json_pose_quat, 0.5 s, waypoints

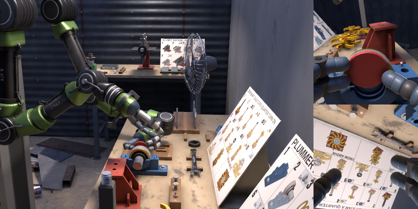R 516 -271 992, 68 22 -70, -49 85 -21, 60, tips 0 -39 146, 12 39 147, -12 38 147. L 464 -154 879, -3 -100 -1, -97 3 -23, 34, tips 0 26 129, 12 -26 132, -12 -25 132. Base. Camera 590 -1284 1350, -6 96 -27, 100 6 0
{"right": {"position": [0.516, -0.271, 0.992], "rotation": [0.385, -0.275, 0.881, 0.004], "gripper": 0.060, "thumb": [0.000, -0.039, 0.146], "index": [0.012, 0.039, 0.147], "middle": [-0.012, 0.038, 0.147]}, "left": {"position": [0.464, -0.154, 0.879], "rotation": [0.445, 0.432, -0.563, 0.547], "gripper": 0.034, "thumb": [0.000, 0.026, 0.129], "index": [0.012, -0.026, 0.132], "middle": [-0.012, -0.025, 0.132]}, "base": [0.000, 0.000, 0.000]}

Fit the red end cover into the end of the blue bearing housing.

{"right": {"position": [0.516, -0.272, 0.992], "gripper": 0.061}, "left": {"position": [0.464, -0.154, 0.871], "rotation": [0.443, 0.433, -0.563, 0.547], "gripper": 0.020, "thumb": [0.000, 0.023, 0.128], "index": [0.012, -0.022, 0.130], "middle": [-0.012, -0.022, 0.131]}}
